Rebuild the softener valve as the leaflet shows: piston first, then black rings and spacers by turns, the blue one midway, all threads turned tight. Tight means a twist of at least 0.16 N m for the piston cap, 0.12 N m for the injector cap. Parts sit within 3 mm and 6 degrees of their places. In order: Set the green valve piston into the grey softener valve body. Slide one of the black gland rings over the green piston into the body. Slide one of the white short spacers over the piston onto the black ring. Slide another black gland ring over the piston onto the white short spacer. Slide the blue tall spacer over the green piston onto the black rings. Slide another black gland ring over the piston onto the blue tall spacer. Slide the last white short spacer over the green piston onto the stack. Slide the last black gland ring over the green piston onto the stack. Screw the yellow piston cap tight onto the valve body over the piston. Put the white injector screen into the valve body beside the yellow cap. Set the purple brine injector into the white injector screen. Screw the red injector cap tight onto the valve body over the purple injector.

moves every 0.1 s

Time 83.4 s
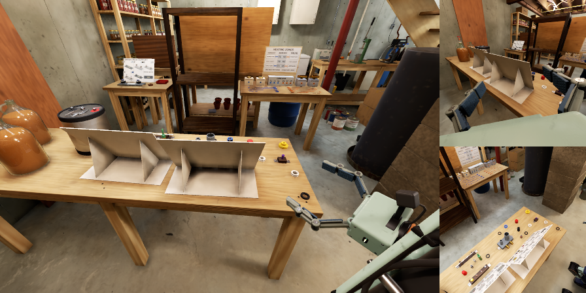C533 R555580332443507582577470556138e544505261

B498460530
B498460530
B498460531
B498460531
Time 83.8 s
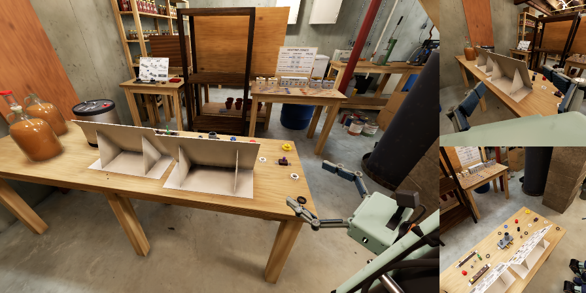C533 R555580332443507582577470556138e544505261

B498459531
B498459530
B498459531
B498460531
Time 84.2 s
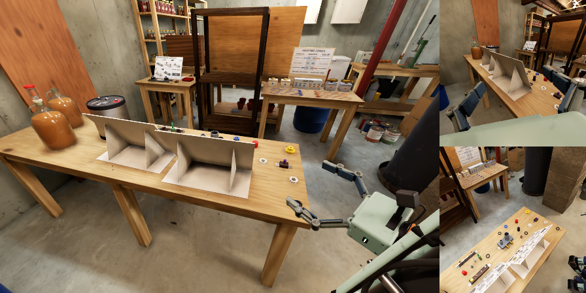C533 R555580332443507582577470556138e544505261

B498459531
B498459531
B498459531
B498460530
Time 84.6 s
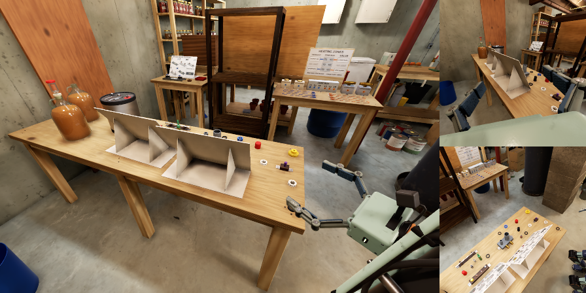C533 R555580332443507582577470556138e544505261

B498460530
B498459531
B498459531
B498461530
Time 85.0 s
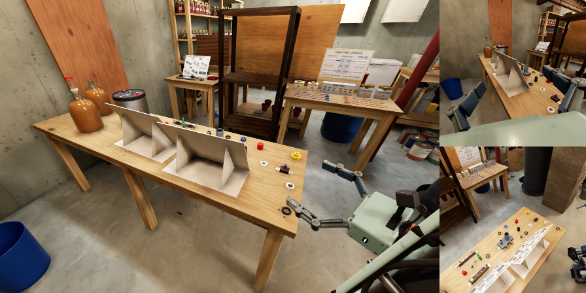C533 R555580332443507582577470556138e544505261

B498460530
B498460530
B498461530
B498462529
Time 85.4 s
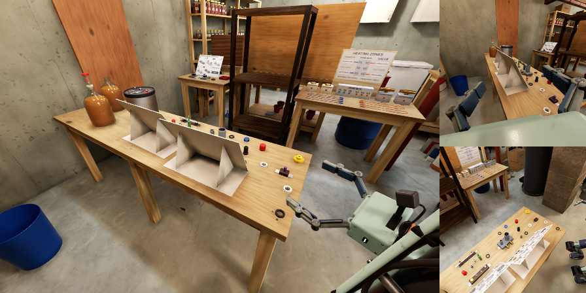C533 R555580332443507582577470556138e544505261

B498462529
B498463528
B498464528
B498464528
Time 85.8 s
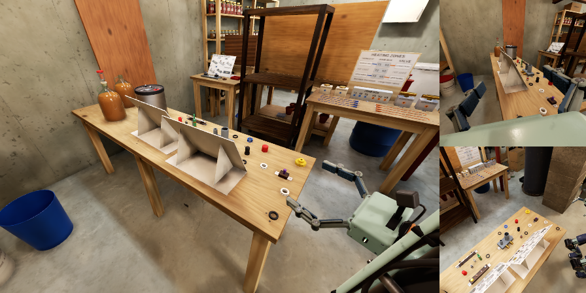C533 R555580332443507582577470556138e544505261

B498464527
B498465526
B498466526
B498467525
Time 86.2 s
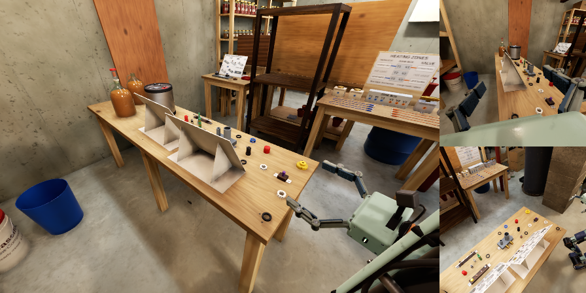C533 R555580332443507582577470556138e544505261

B498467525
B499468524
B499469524
B498470523
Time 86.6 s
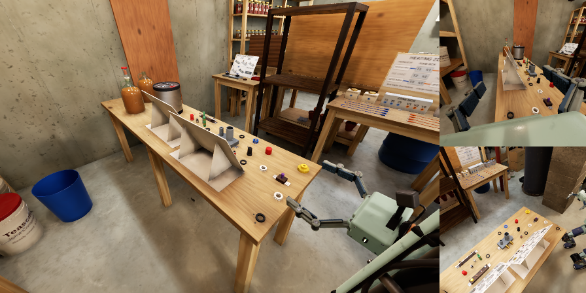C533 R555580332443507582577470556138e544505261

B498471522
B498472521
B499473520
B499473520
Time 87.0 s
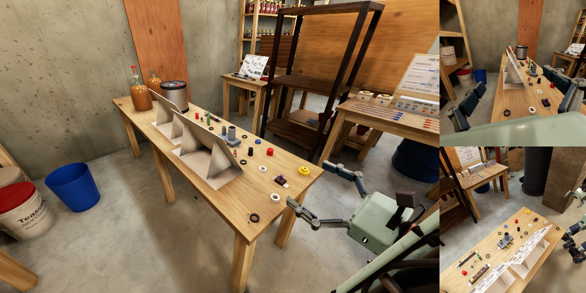C533 R555580332443507582577470556138e544505261

B498474520
B498476519
B499478517
B499478516
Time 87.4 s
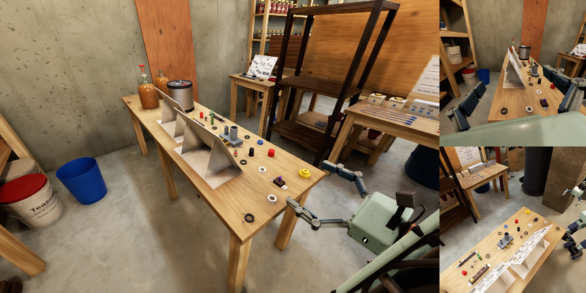C533 R555580332443507582577470556138e544505261

B498479516
B498480515
B499481514
B499483513
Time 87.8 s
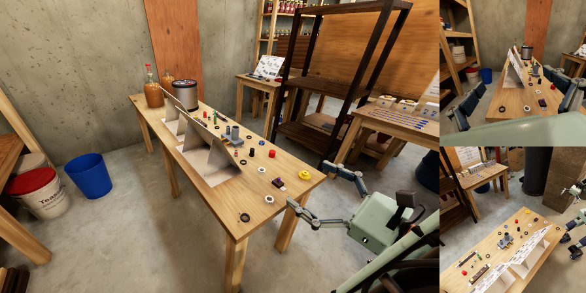C533 R555580332443507582577470556138e544505261

B499484513
B499485512
B499486510
B499488509
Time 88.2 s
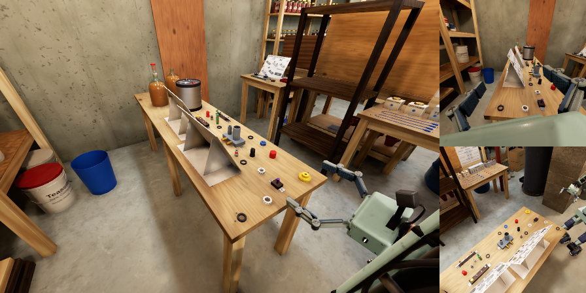C533 R555580332443507582577470556138e544505261

B499489508
B500490508
B500491507
B499493506
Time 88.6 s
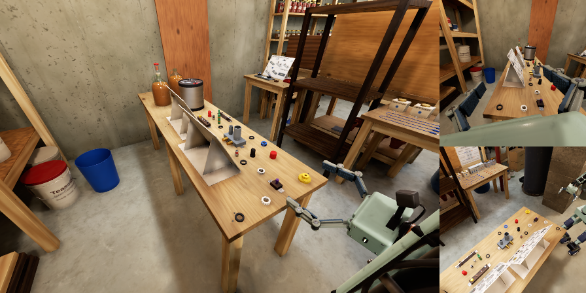C533 R555580332443507582577470556138e544505261

B499494504
B500495503
B500497502
B500498502
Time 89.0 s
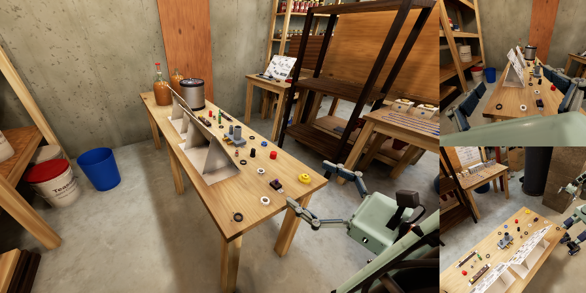C533 R555580332443507582577470556138e544505261

hold
hold
B500498501
B500497502
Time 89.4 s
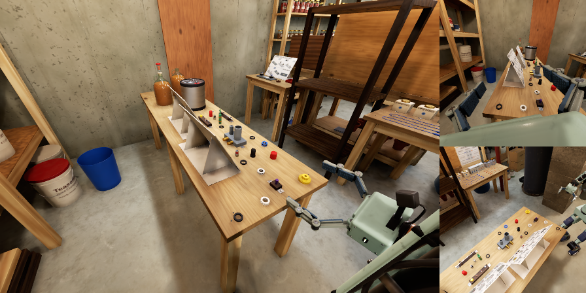C533 R555580332443507582577470556138e544505261

B499495504
B499494505
B500493505
B500492506
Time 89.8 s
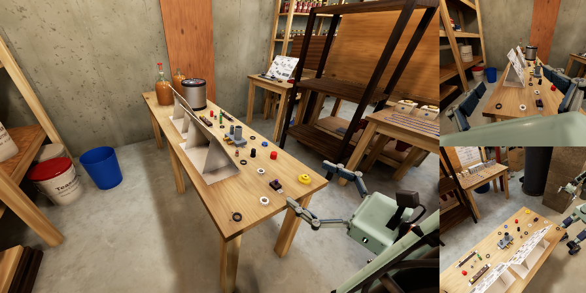C533 R555580332443507582577470556138e544505261

B499490507
B499489508
B499488508
B499487509
